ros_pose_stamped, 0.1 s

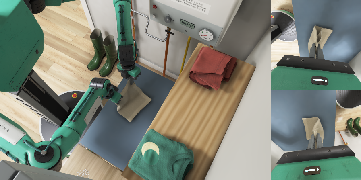R 507 64 1052, 17 14 -98, -97 20 -14, 6. L 533 182 1057, 9 -19 -98, 97 -21 13, 5. Base. Camera 816 -273 2142, -20 35 -91, 92 38 -6
right_pose: {position: {x: 0.5072, y: 0.0638, z: 1.0519}, orientation: {x: -0.632, y: 0.767, z: 0.000, w: 0.111}}
right_gripper: {position: 0.0061}
left_pose: {position: {x: 0.5328, y: 0.1824, z: 1.0574}, orientation: {x: 0.777, y: 0.621, z: -0.023, w: 0.101}}
left_gripper: {position: 0.0050}
base: {forward: 0.0000, left: 0.0000, turn_left: 0.000}

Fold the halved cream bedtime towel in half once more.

right_pose: {position: {x: 0.5035, y: 0.0648, z: 1.0491}, orientation: {x: -0.632, y: 0.767, z: -0.001, w: 0.112}}
right_gripper: {position: 0.0050}
left_pose: {position: {x: 0.5252, y: 0.1843, z: 1.0564}, orientation: {x: 0.777, y: 0.621, z: -0.022, w: 0.102}}
left_gripper: {position: 0.0000}
base: {forward: -0.0001, left: 0.0000, turn_left: 0.000}
